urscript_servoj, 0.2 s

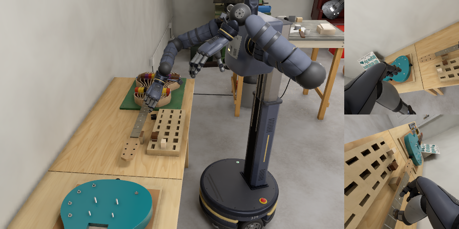R joints 64 27 -85 96 41 -49 2, 568 4 121, 39 -14 -91, 34 94 0, 20, tips 15 22 124, 16 72 125, 6 43 74, -10 40 66, -22 39 60. L joints 97 88 -55 123 92 -94 34, 399 382 463, 0 0 -100, -100 0 0, 96, tips 15 12 123, 21 -106 124, 4 -106 125, -13 -107 122, -28 -104 102. Torso joints 792. Base. Camera 739 1315 877, -18 -84 -52, -97 23 -3
servoj([1.1167, 0.4626, -1.4766, 1.6837, 0.7084, -0.8622, 0.0266]) # right
rq_move(201) # right
set_thumb([0.015, 0.022, 0.124]) # right
set_index([0.016, 0.072, 0.125]) # right
set_middle([0.006, 0.043, 0.074]) # right
set_ring([-0.010, 0.040, 0.066]) # right
set_little([-0.022, 0.039, 0.060]) # right
servoj([1.6881, 1.5381, -0.9652, 2.1398, 1.6001, -1.6456, 0.5956]) # left
rq_move(0) # left
set_thumb([0.015, 0.012, 0.123]) # left
set_index([0.021, -0.106, 0.124]) # left
set_middle([0.004, -0.106, 0.125]) # left
set_ring([-0.013, -0.107, 0.122]) # left
set_little([-0.028, -0.104, 0.102]) # left
set_torso([0.792])
set_base([0.000, 0.000, 0.0000])

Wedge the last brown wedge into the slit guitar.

servoj([1.1122, 0.3009, -1.4701, 1.5684, 0.6651, -0.8979, 0.0586]) # right
set_thumb([0.015, 0.022, 0.125]) # right
set_index([0.015, 0.072, 0.125]) # right
set_middle([0.006, 0.044, 0.074]) # right
set_little([-0.021, 0.039, 0.060]) # right
servoj([1.6876, 1.5394, -0.9654, 2.1391, 1.6012, -1.6443, 0.5945]) # left
set_base([0.000, 0.000, 0.0001])
